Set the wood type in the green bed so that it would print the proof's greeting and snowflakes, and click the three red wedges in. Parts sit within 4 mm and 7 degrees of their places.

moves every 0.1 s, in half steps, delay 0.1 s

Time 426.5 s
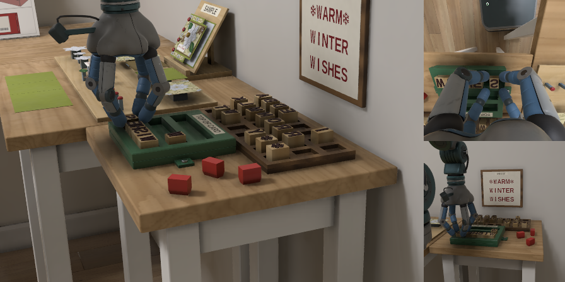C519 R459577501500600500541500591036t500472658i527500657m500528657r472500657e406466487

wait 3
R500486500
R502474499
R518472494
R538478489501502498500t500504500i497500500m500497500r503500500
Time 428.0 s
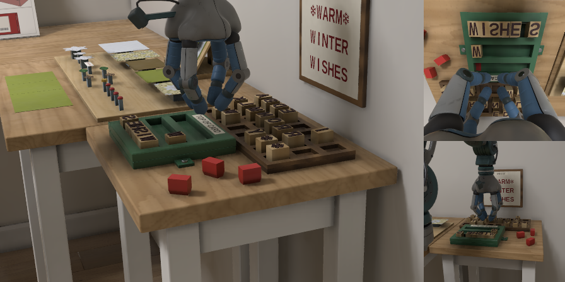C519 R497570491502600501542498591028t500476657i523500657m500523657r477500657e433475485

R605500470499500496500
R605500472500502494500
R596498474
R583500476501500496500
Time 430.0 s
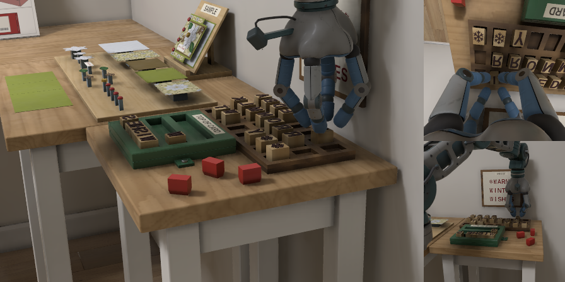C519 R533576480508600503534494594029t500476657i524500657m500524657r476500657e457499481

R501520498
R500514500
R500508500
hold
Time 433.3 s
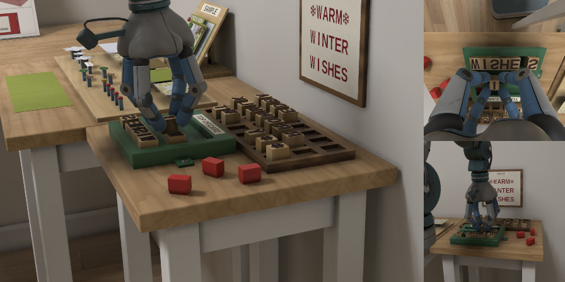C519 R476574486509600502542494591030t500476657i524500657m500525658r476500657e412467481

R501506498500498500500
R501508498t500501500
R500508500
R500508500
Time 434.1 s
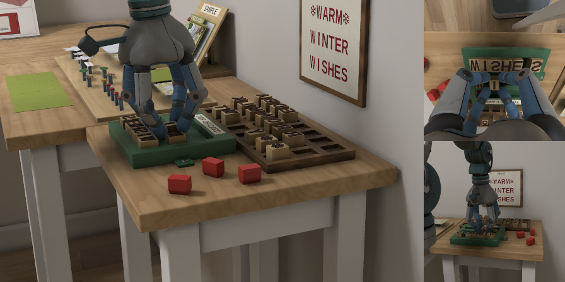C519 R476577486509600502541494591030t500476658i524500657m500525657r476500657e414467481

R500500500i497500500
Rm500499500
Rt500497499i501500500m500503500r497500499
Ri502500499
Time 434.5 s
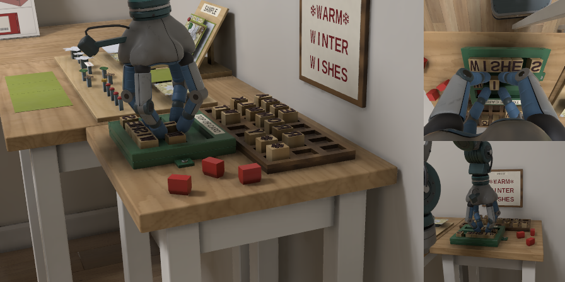C519 R476577486509600502541494591030t500476658i524500658m500525657r476500657e414467481

Rt500497499m500503500r496500500
Rt500498500i502500499r498500500
Rt500499501i502500500r499500501
Rt500500501
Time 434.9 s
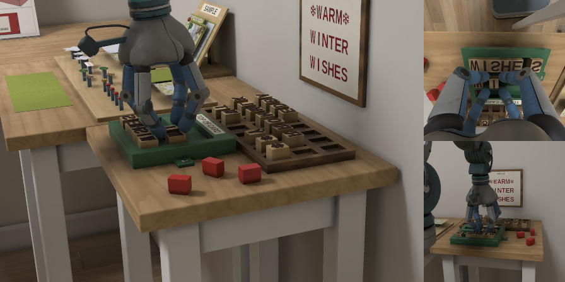C519 R476577486509600502541494591036t500472657i526500657m500528657r472500657e414467481

hold
hold
R500492500
R500480500
R509472505
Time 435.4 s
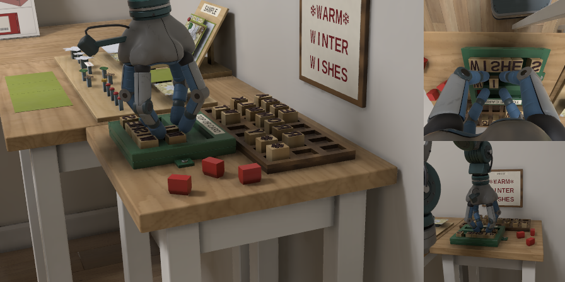C519 R476576486508600502541494591036t500472658i527500657m500528657r472500658e412467481

R528476512499500502500
R551484520498502506500t500504499i496500499m500496499r505500499
R569490527498502506500t500513494i482500492m500481492r520500491
R584496535498500506500t500505498i494500498m500493498r507500497
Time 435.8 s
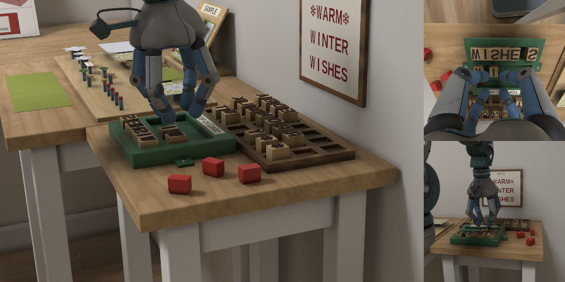C519 R483571489506600502542496591033t500474657i526500657m500526657r474500657e420469484

R595498538498500506500t500513494i480500490m500480490r520500490
R597500538498502506500t500499501i501500501m500500501r499500501
R590500536499502504500t500507497i489500495m500489495r511500495
R573500530t500491505i513500507m500512506r487500507
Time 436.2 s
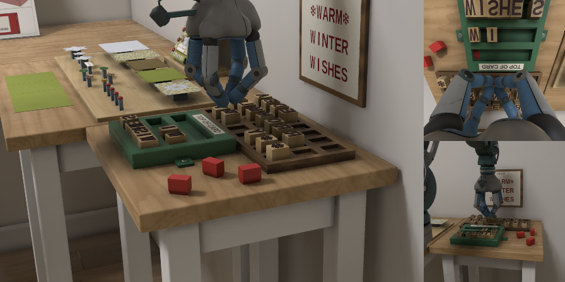C519 R503571497500600500543499590010t500484653i513500651m500513652r488500652e439478491

R553502520498500499500
R532502511m500512505
R517504507501500498500
R507502504
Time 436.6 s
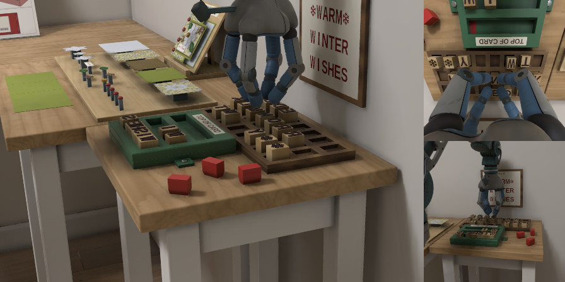C519 R513571501500600500543501590027t500477657i523500657m500523657r477500657e445484493

Rr499500500
R502500501
hold
hold
hold
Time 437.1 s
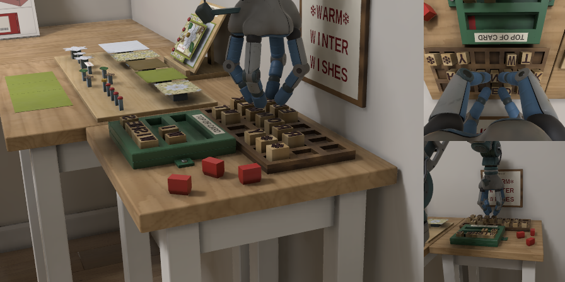C519 R514571502500600500543500590029t500476658i524500658m500524657r476500658e446484494

R498514499
R498528499
R500530500
R500526500
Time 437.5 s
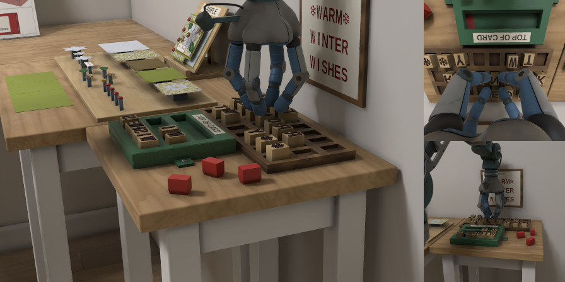C519 R514576501500600500543500590029t500476658i524500658m500524657r476500658e447485494

R500518500
R500514500
hold
hold
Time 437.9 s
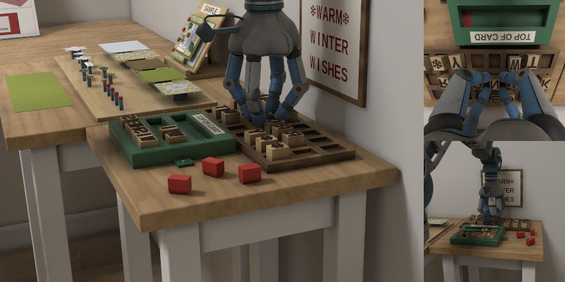C519 R514579502500600500543500590030t500476658i525500658m500525657r476500658e448486494

Ri499500499
hold
R500498500i498500499
R500484500
R498468501
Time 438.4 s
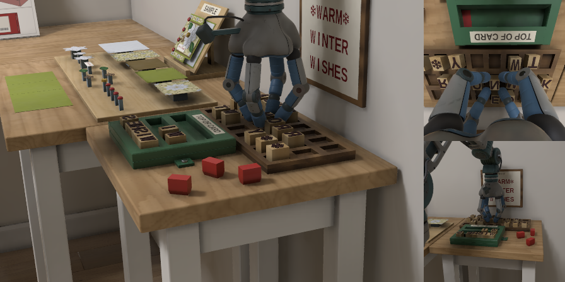C519 R514579501500600500543500590030t500476658i525500658m500525657r476500658e447486494

R490462499m500499501
R478466496
R456478493t500500499i498500499
R438488492i497500499m500499500
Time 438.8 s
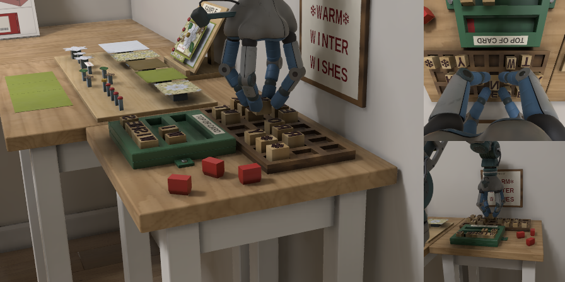C519 R510571501501600500543500590030t500476658i525500658m500525658r476500658e441480493

R424494488
R417498486t500501500m500499499
R412500487
R414500488499498502500
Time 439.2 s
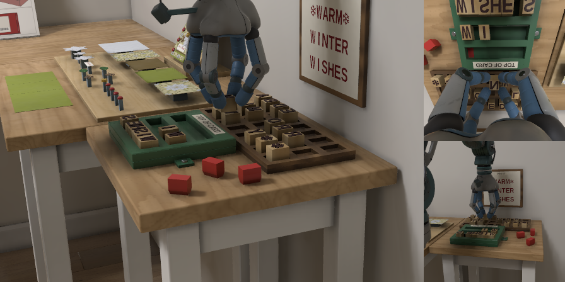C519 R494570498501600500543500590030t500475657i524500657m500524658r475500658e427472490

R421502487i498500500m500499499
R431506488
R446510492
R462512496
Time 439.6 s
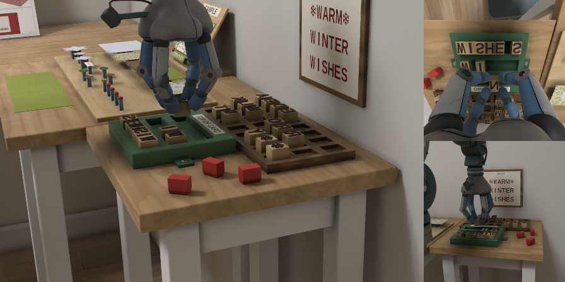C519 R477571496501600500542500591030t500475657i524500658m500524658r475500658e416467487

R476512496
R488512497r501500499
R496508499i498500499
R500504500t500502500
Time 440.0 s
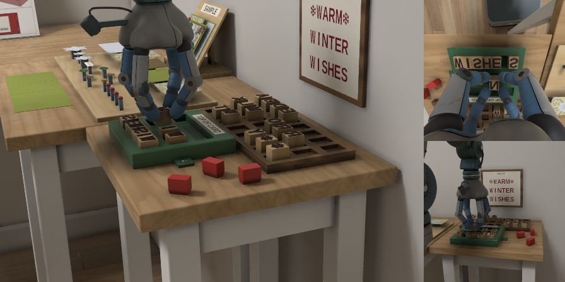C519 R473574495500600500542500591030t500475657i524500658m500524657r475500657e414467487

hold
R500500500r502500500
hold
hold
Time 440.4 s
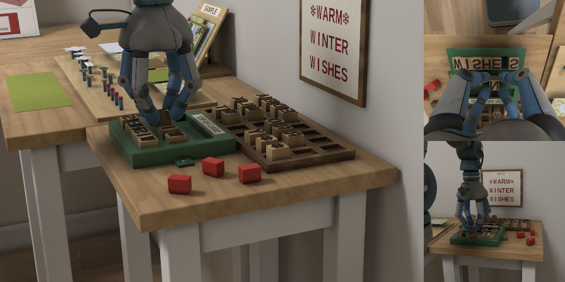C519 R473574495500600500542500591029t500476658i524500658m500524657r475500657e415467487

R500502500500498500500
R500506500t500501499
R500510500500498500500
R500512500
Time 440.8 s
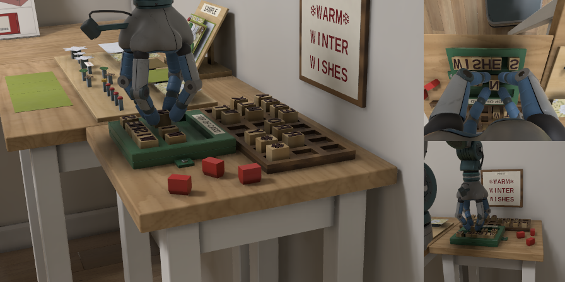C519 R473575495500600500541500591030t500476658i524500658m500524657r475500658e415467487

R500510500
R500508500
Ri499500499
Rr502500499
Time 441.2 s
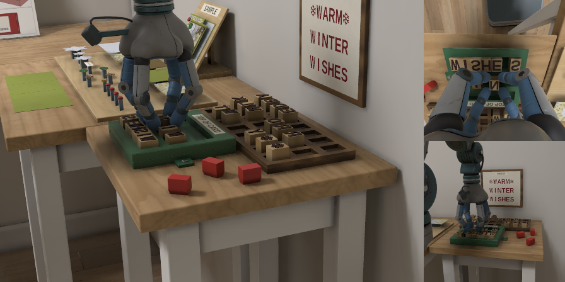C519 R473577495500600500541500591030t500476657i524500658m500524657r475500658e416468487

hold
hold
Rt500498499i502500499m500503499r498500499
Rt500497499i503500499
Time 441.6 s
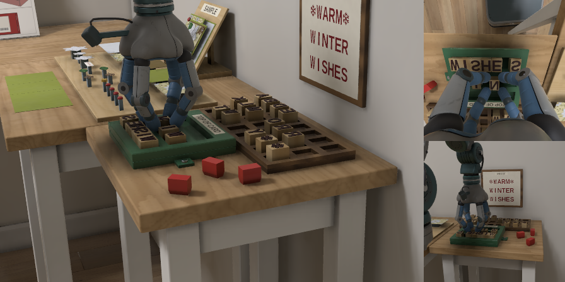C519 R473577495500600500541500591030t500475657i525500657m500525657r475500657e416468487

Rm500504500r497500500
Rt500498501i502500501m500502501
hold
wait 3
R500492500
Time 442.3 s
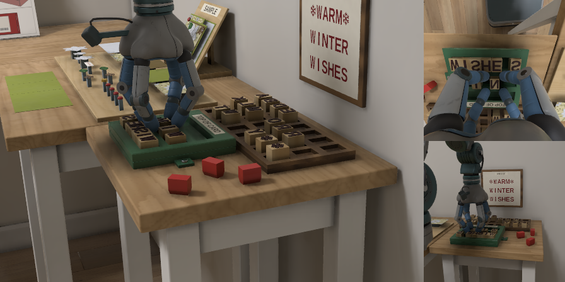C519 R473577495500600500541500591037t500472658i528500658m500528658r473500657e416468487

R500480500
R505472503
R512474509
R526482519t500504499i494500498m500494498r505500499
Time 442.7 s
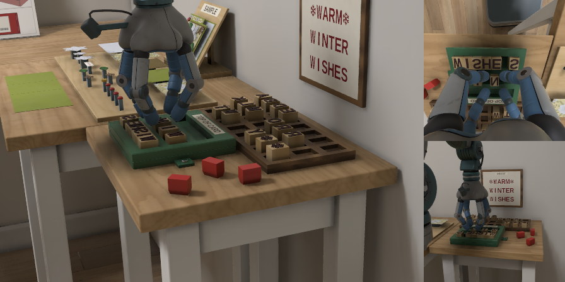C519 R473573496500600500541500591037t500472658i528500658m500528658r473500657e414467487

R539488531500502500500t500513494i480500491m500479491r519500491
R551494542t500506498i491500497m500490497r508500497
R559498549t500514493i479500489m500478489r521500489
R560500547t500499501i501500501m500501501r499500501
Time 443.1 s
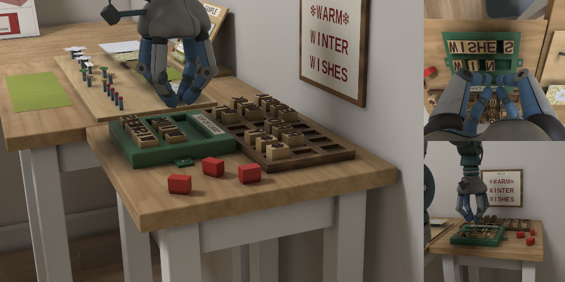C519 R483570503500600500542500591015t500481654i515500653m500515653r485500652e423470492

R555502544t500507497i490500495m500490495r510500495
R544502537501502498500t500490505i513500507m500513506r487500507
R534502528
R524502519
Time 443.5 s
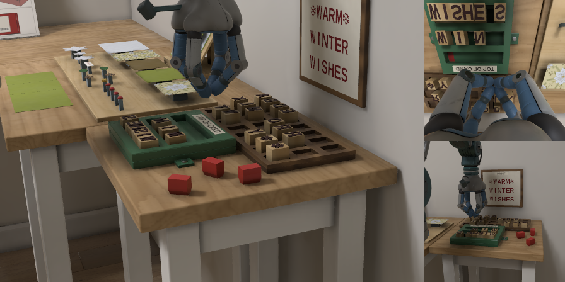C519 R493571512500600500542500591014t500482654i515500653m500515653r485500653e431474498

R514504510
R507504506t500499501m500503501
hold
hold
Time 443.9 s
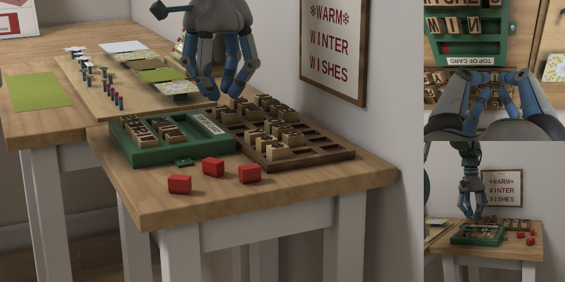C519 R496572514500600500542500591029t500476657i524500658m500524657r476500657e433475499

hold
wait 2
R500514500
R498526499500502500500
R498530499
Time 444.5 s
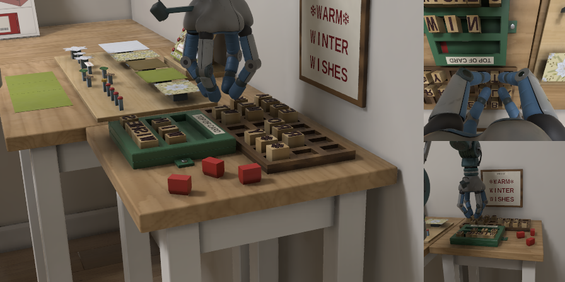C519 R496574514501600500543500590030t500475658i524500658m500524657r476500657e434475499

R498526499
R499520502
R500512500
R500508500
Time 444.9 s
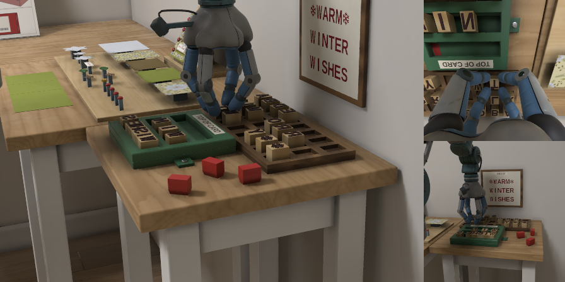C519 R496578514501600500543500590030t500475658i524500658m500525657r476500658e436476500

hold
hold
hold
Rt500501499i500500499m500499500
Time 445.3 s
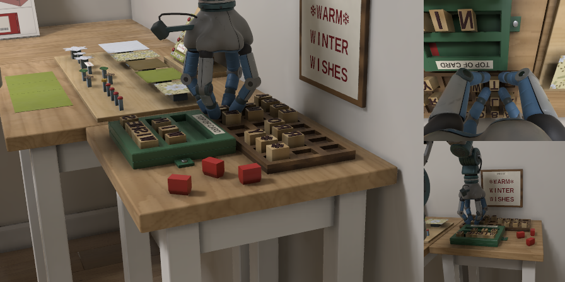C519 R496579514501600500543500590031t500475658i525500658m500525657r476500658e436477500

R500494500
R500480500
R496466499
R489464495t500501500i499500500
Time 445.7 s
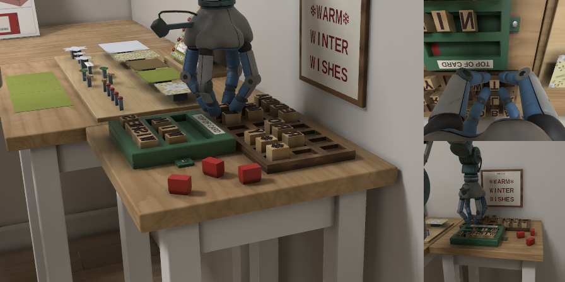C519 R496576514501600500543500590030t500476657i525500657m500525658r475500658e434475499

R476468489
R460480485
R447490482499498502500
R438496477m500498500
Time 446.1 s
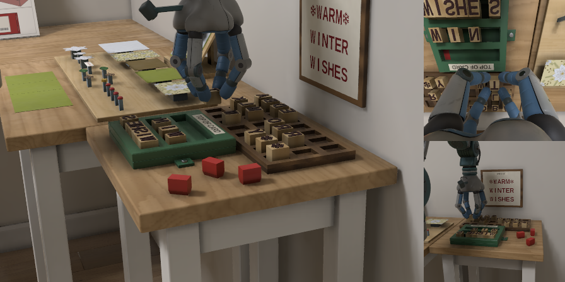C519 R489571512501600500543500590030t500476657i525500657m500525658r475500658e426471496

R434500474i498500500r501500499e448480470
R436502475t500501500
R446506477m500498499
R457510484
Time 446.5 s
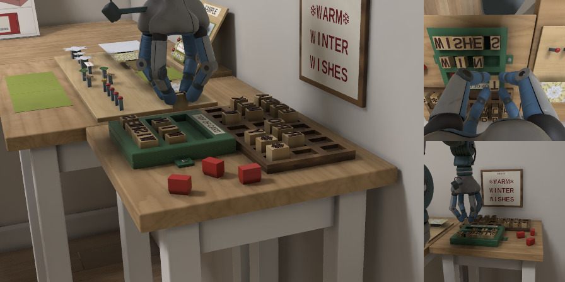C519 R476571506501600500543500591030t500476658i524500658m500524658r475500657e415467491

R466512487
R479512492
R490512497
R498508499
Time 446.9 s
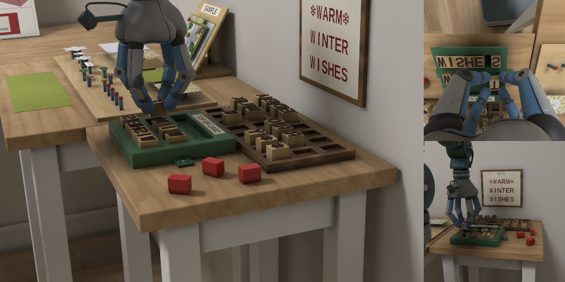C519 R470573504500600500542500591030t500476658i524500658m500524658r475500657e413467489

R500504500i498500499r501500500
hold
R500500500
hold
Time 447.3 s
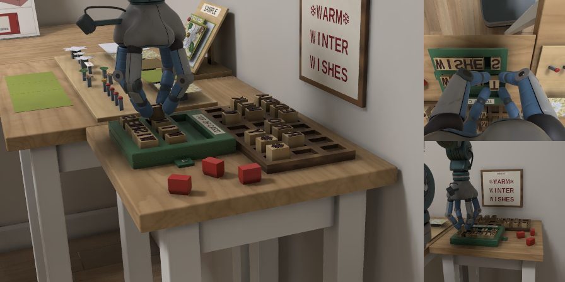C519 R469574504500600500542500591030t500476658i524500658m500524658r475500657e413467489

hold
R501502498i499500499
R501506498m500499499r502500500
R501510498
R500512500
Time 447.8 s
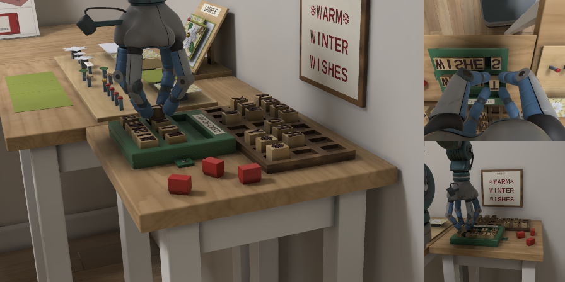C519 R470575504500600500542500591030t500476658i524500657m500524658r475500658e414467490

R500510500m500498499
R500506500
Rr502500499
R500502500
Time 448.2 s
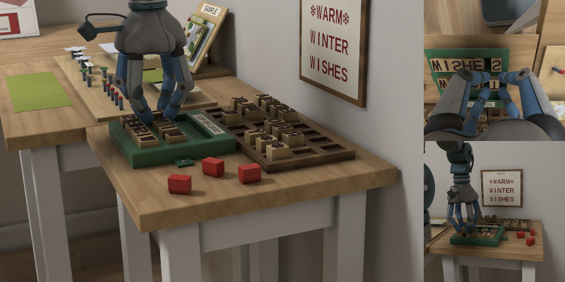C519 R470577504500600500542500591030t500476658i524500657m500524657r476500658e415467490

hold
Rt500502499
Rt500498499i502500500m500502499r498500499
Rr497500499
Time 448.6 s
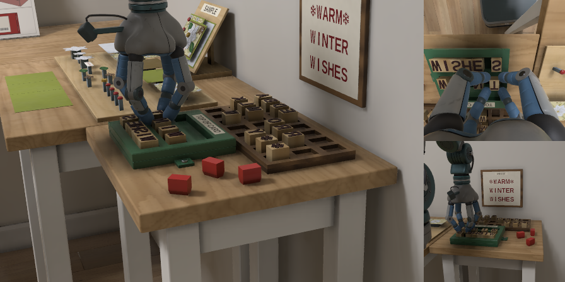C519 R470577504500600500542500591030t500476657i524500657m500524657r476500658e415467490

Rt500497499i503500500m500503499r497500499
Rt500498500m500502500r498500500
Rt500499501m500501501
hold
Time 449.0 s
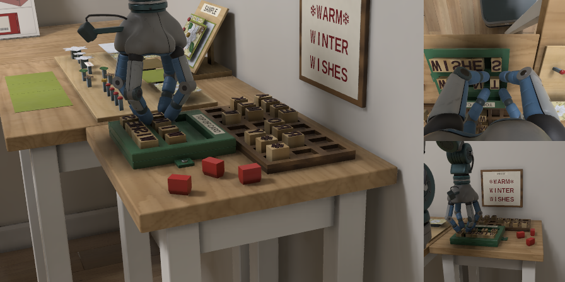C519 R470577504500600500542500591036t500473658i528500657m500527657r473500657e415467490

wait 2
R500496500
R500486500
R500474500
R510472501501502498500
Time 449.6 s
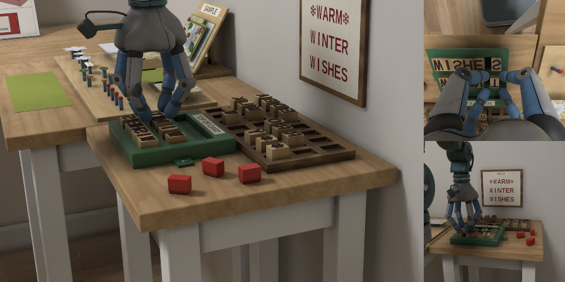C519 R470574504500600500542500591036t500473658i528500657m500527657r473500657e413467489

R524478502t500503500i497500500m500497500r503500500
R545486502t500508497i489500496m500489496r510500496
R564492502501500498500t500503500i497500500m500497500r503500500
R580498503t500509496i487500494m500487494r513500495
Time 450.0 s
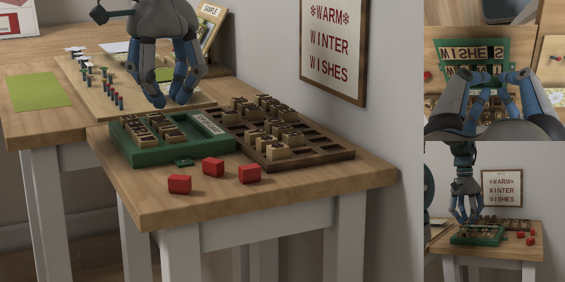C519 R479571504501600500543499590024t500478656i521500655m500521655r479500655e418468490

R588500505501502496500t500498501i503500502m500503502r496500502
R592500504r497500502
R592500504501500496500
R592500504501500496500
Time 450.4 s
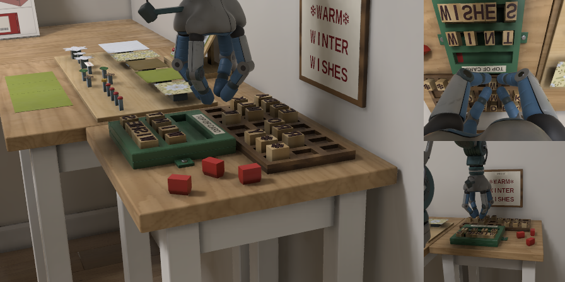C519 R498571505502600501544498590027t500477657i523500657m500522657r477500657e433474493

R590500503501502496500
R582500503501502496500m500501500
R574500503501500496500
R557500503501500496500r499500500
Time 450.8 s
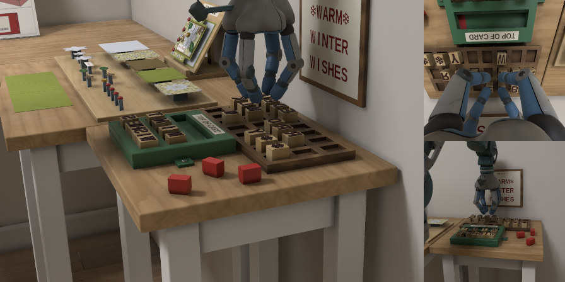C519 R516571506504600501545497589028t500476657i524500657m500524657r476500657e446484495

R539502502
R522504502
R512504501
R506502500
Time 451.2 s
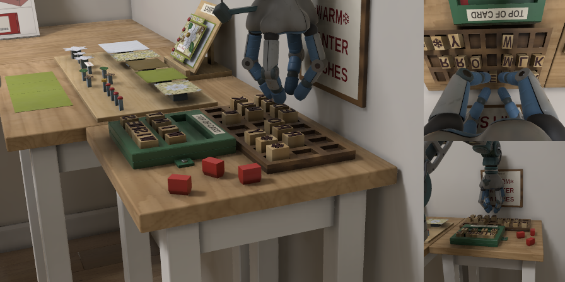C519 R522571506505600502545496589029t500476657i524500657m500524657r476500657e450489496

hold
hold
R500500500
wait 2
R501514498500502500500
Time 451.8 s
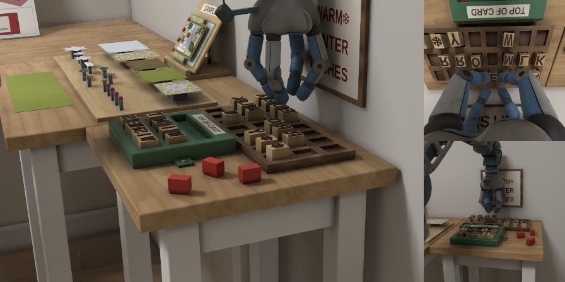C519 R523571506505600502545496589029t500476657i524500657m500524657r476500657e450489496

R501528496500504500500
R501532496
R501526498
R500518500
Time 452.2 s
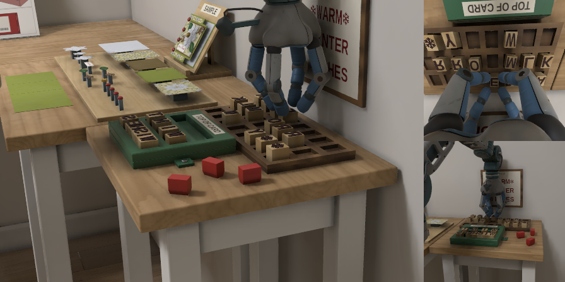C519 R523577505505600502546496589029t500476657i524500657m500524657r476500657e452491496

R500514500
hold
hold
hold
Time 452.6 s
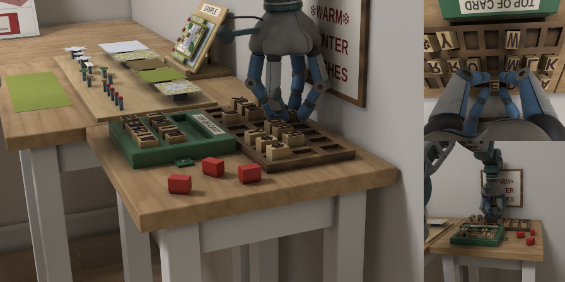C519 R523579505505600502546496589030t500476657i525500658m500525657r475500657e452491496

R500484500r501500500
R498468501t500500501
R489460501i499500500
R475466502m500499500
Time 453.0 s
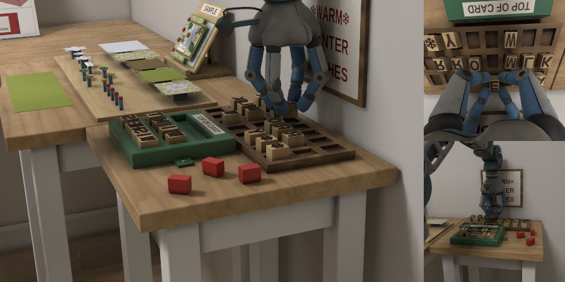C519 R522574506505600502546496589030t500475658i525500658m500525657r475500658e450489496

R453476504500498500500
R432488507t500501499
R415494506499498502500
R407498508499498502500i498500499
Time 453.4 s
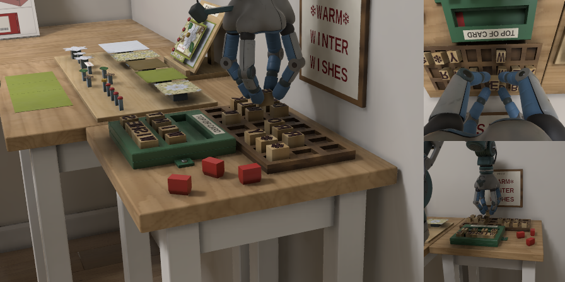C519 R508570507505600501545496589030t500476658i525500658m500525658r475500658e439478495

R403500507499498502500
R403500507501496502500
R403500507r502500500
R403500507499498502500
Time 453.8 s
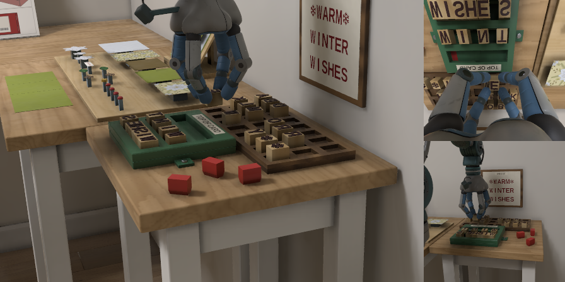C519 R488570508505600502543496590030t500476658i524500658m500525658r475500658e423470493

R411500507499498502500
R422502506499498502500
R439504504m500498500
R455508505r502500499
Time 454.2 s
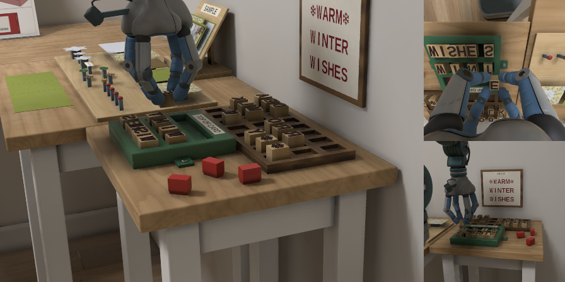C519 R470571509506600502542496591030t500476658i524500658m500525658r476500658e409466491

R477514502
R492518500m500498499
R498514499i498500499
Rr501500499
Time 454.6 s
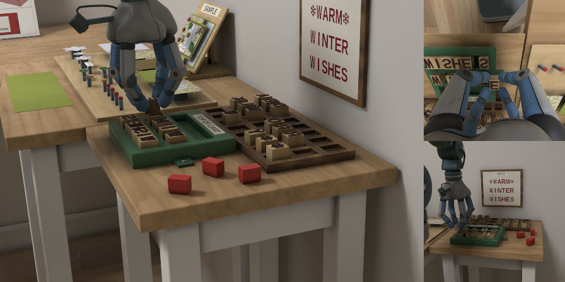C519 R467574510505600502542496591030t500476658i525500658m500524658r476500658e409466491

hold
R500500500
Rm500499499r502500499
hold
